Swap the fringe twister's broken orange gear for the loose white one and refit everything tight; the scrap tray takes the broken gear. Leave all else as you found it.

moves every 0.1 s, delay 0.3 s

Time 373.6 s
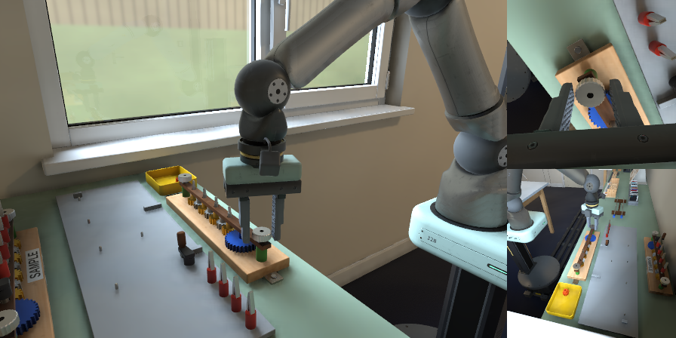C520 R501571369500600500407500462038e569474414

R500500500500446500500
R500500500500449500500
R500500500500469500500
R500500500500490500500
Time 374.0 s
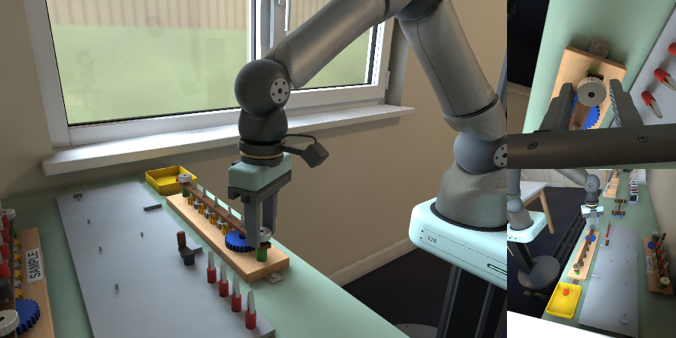C520 R501571369500600500466500406038e566476419

R500500500
hold
R500500500500500500462
R500500500
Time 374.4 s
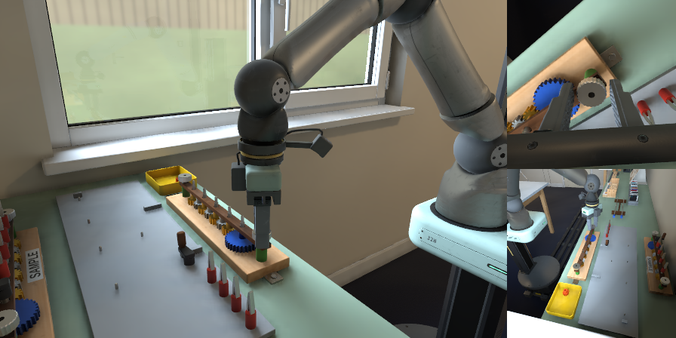C520 R501571369500600500504500400038e565476421

hold
hold
R500500501500504500500
R500500501500523500500
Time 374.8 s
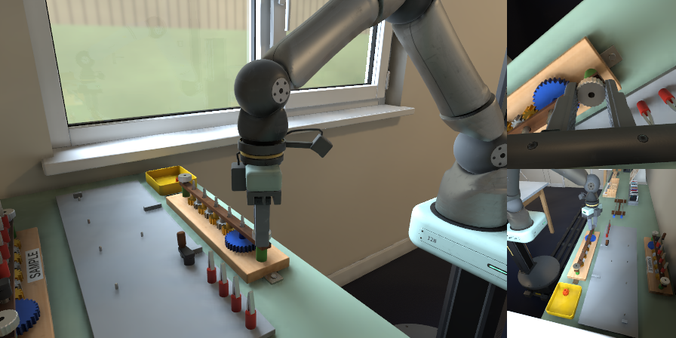C520 R501571369500600500504500400028e565476421

R500500501500542500500
R500500500500550500500
R500500500500552500500
R500500500500552500500
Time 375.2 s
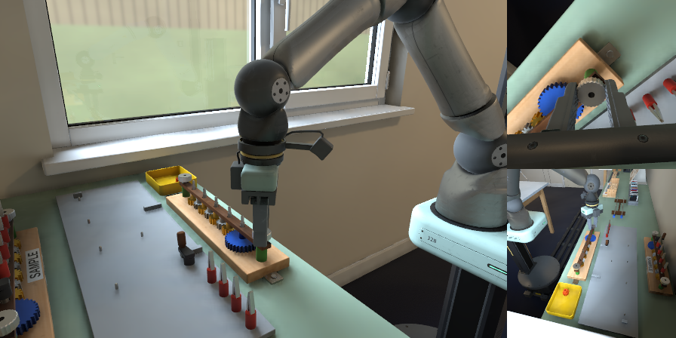C520 R501571369500600500471500404028e567476419

R500500500500552500500
R500500500500552500500
R500500500501552500500
R500500500501552500500
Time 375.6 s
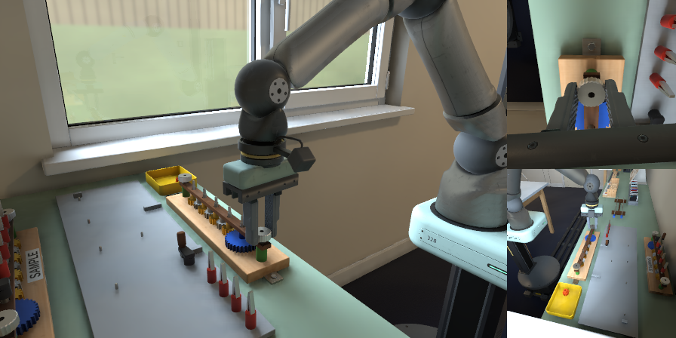C520 R501571369500600500411500454028e570474414

R499500500500552500500
R499500500500552500500
R499500500500552500500
R499500500500551500500
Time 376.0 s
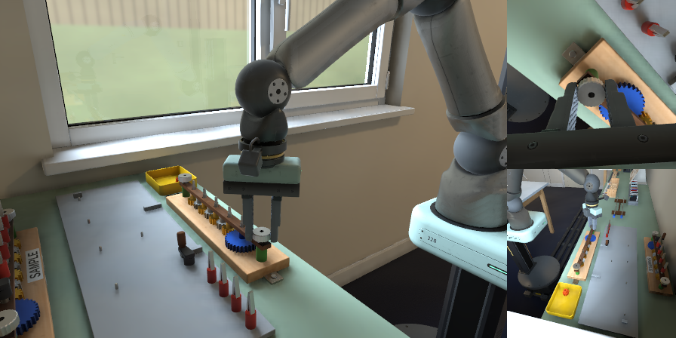C520 R501571369500600500405500531028e572474409

R499500500500552500500
R499500500500552500500
R499500500500552500500
R499500500500552500500
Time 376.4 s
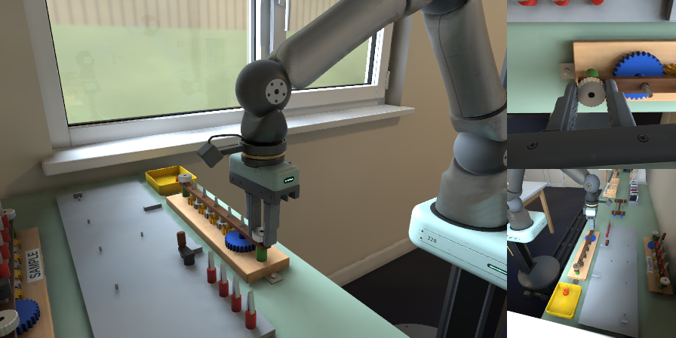C520 R501571369500600500456500590028e575474404

R499500501500552500500
R499500501500552500500
R499500501500552500500
R499500501500552500500
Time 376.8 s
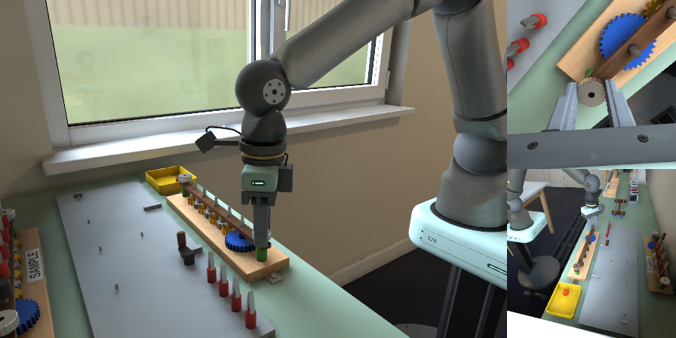C520 R501571369500600500533500594028e577474399

R499500501501552500500
R499500501501552500500
R499500501500552500500
R500500500500553500500
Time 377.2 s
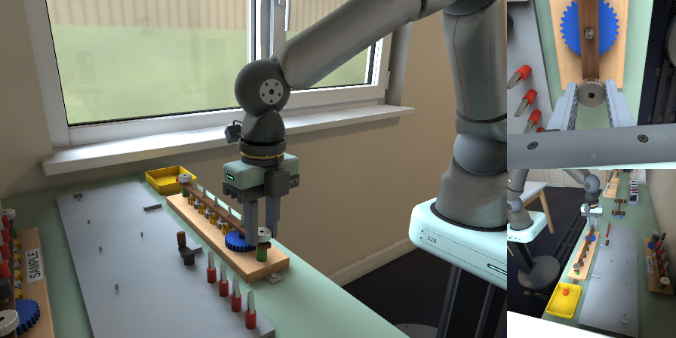C520 R501571369500600500590500543028e579475394

R499500500500551500500
R500500500500491500500
hold
hold
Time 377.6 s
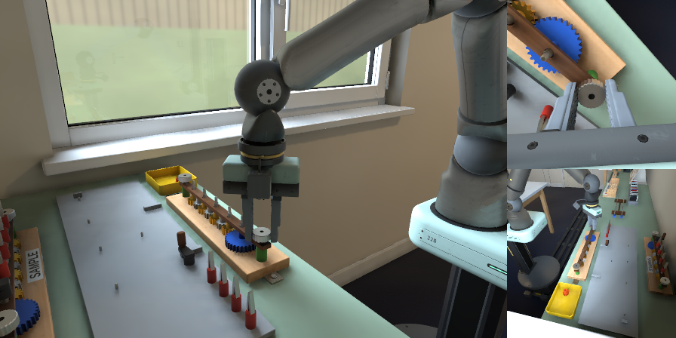C520 R501571369501600500595499468029e581476389

hold
hold
R500500500500523500500
R500500500500542500500
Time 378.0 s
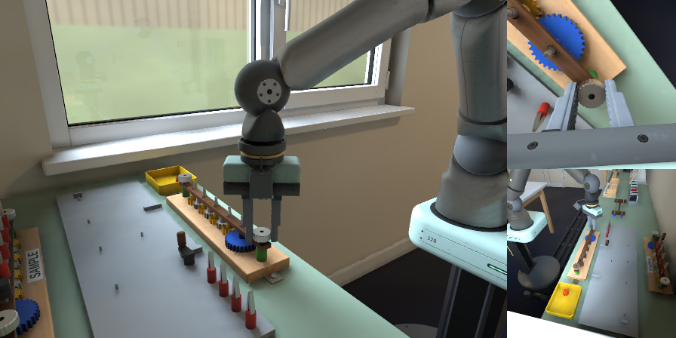C520 R501571369500600500600500494028e580476391

R500500500500532500500
R500500500500512500500
hold
hold
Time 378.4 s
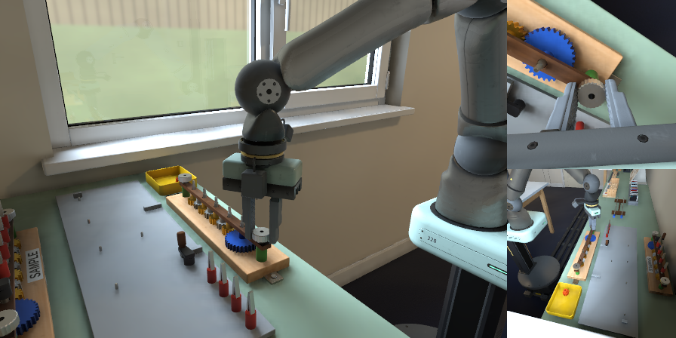C520 R501571369500600499590500456029e582476388

R499500500500507500500
R499500500500513500500
R500500500500510500500
R500500501
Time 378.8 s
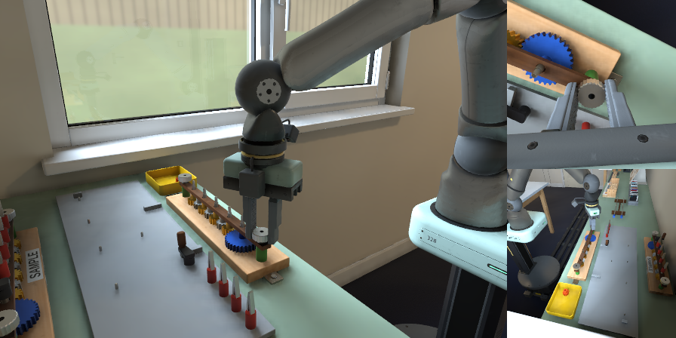C520 R501571369500600499587500451028e582477388

hold
hold
R500500501500502499512
hold
R500500500500501500500
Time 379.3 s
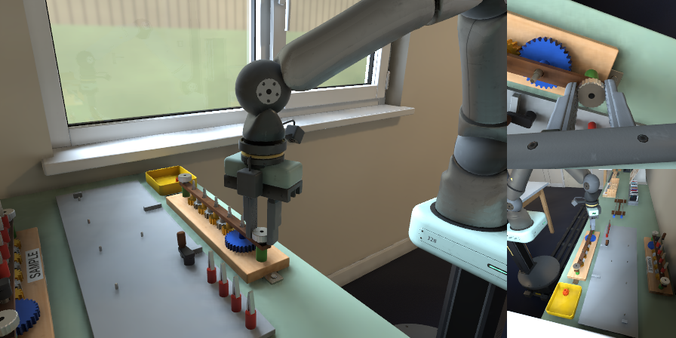C520 R501571369500600499584500445028e582477387

hold
hold
hold
hold
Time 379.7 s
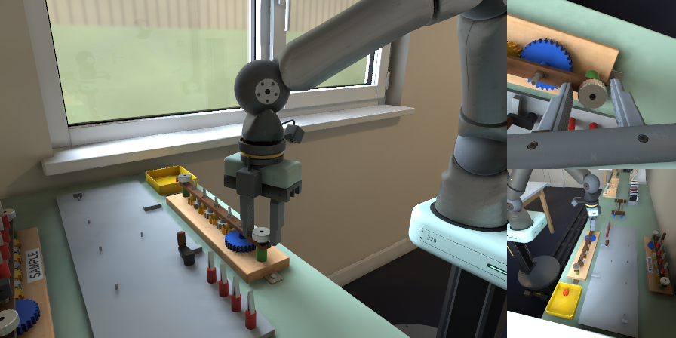C520 R501571369500600500583499444040e582477387

hold
R500489500
R499479499500497500500
R494478497500486500500
R488485494500474500488
R480493490500464500500
R474501485500457500500
